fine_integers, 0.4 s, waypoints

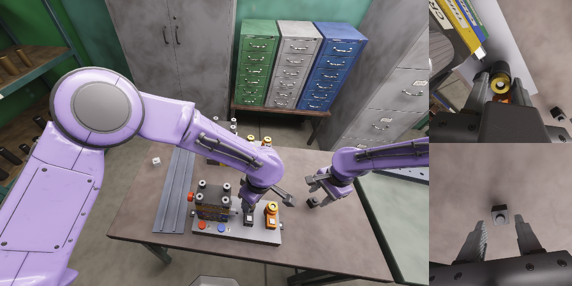R 444 -343 66, 0 0 -100, 92 39 0, 46. L 379 -90 115, 0 0 -100, 74 -67 0, 40. Base. Camera 129 6 670, 67 5 -74, 8 -100 0
44412,-34311,6610,17413,26140,-23,4563,37883,-9035,11460,-28716,-12694,0,3974,0,0,0

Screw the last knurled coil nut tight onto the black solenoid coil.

44410,-34308,6601,17412,26139,-19,4563,37993,-9041,11456,-23414,-20910,6,3974,0,0,1
